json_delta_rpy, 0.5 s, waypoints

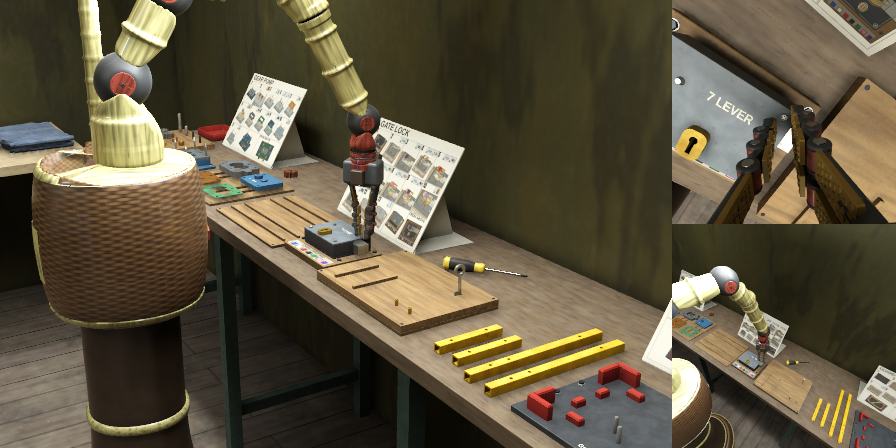R 591 -27 73, 0 0 -100, 78 -63 0, 16. Base. Camera -19 -1983 801, 25 91 -33, 96 -27 -1

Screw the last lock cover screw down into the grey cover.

{"arm": {"position": {"x": 8.3, "y": -0.4, "z": 0.4}, "rotation": {"roll": 0.0, "pitch": 0.2, "yaw": 69.4}}, "base": {"forward": 0.1, "left": -0.1, "turn_left": 0.0}}
